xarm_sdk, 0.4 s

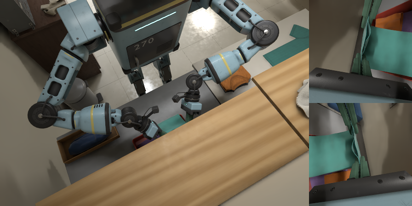R 465 -136 201, 64 55 -53, 64 0 77, 3. L 465 -38 197, 67 -49 -56, -64 1 -77, 3. Base. Camera 610 -234 1045, -35 13 -93, 47 88 -6
right.set_servo_cartesian([465.4, -136.3, 200.6, 124.6, -20.6, 117.3])
right.set_gripper_position(21)
left.set_servo_cartesian([464.8, -38.1, 197.4, -125.8, -17.9, -113.5])
left.set_gripper_position(21)
base.move(0.0, 0.0, 0.0)

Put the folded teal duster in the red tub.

right.set_servo_cartesian([481.9, -136.8, 192.1, 123.2, -19.7, 117.7])
right.set_gripper_position(26)
left.set_servo_cartesian([481.1, -38.4, 189.0, -124.1, -17.2, -114.4])
left.set_gripper_position(26)
base.move(0.1, 0.0, 0.0)
